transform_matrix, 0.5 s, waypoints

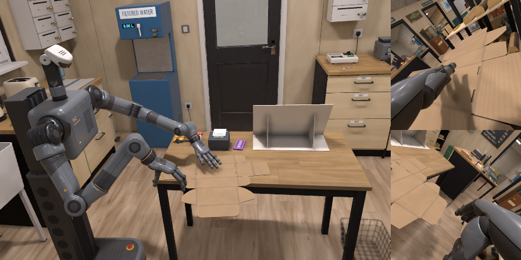R 548 -230 994, 0 0 -100, 100 0 0, 96, tips 17 -13 122, 29 106 123, 6 107 125, -18 107 121. L 644 190 805, 10 -10 -99, -69 70 -15, 26, tips 58 -104 74, 33 -143 96, 6 -149 106, -22 -144 97. Base. Camera 806 -1220 1725, -12 89 -44, 99 9 -8
right matrix: 0.000 1.000 0.001 0.548 1.000 0.000 -0.001 -0.230 -0.001 0.001 -1.000 0.994; gripper: 0.096; thumb: 0.017 -0.013 0.122; index: 0.029 0.106 0.123; middle: 0.006 0.107 0.125; ring: -0.018 0.107 0.121
left matrix: -0.712 -0.695 0.101 0.644 -0.702 0.704 -0.104 0.190 0.001 -0.145 -0.989 0.805; gripper: 0.026; thumb: 0.058 -0.104 0.074; index: 0.033 -0.143 0.096; middle: 0.006 -0.149 0.106; ring: -0.022 -0.144 0.097
base: 0.000 0.000 0.000

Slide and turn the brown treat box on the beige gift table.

right matrix: -0.001 1.000 0.000 0.548 1.000 0.001 0.000 -0.230 0.000 0.000 -1.000 0.993
left matrix: -0.769 -0.632 0.099 0.667 -0.639 0.759 -0.124 0.197 0.004 -0.158 -0.987 0.783; thumb: 0.058 -0.103 0.074; middle: 0.006 -0.153 0.102
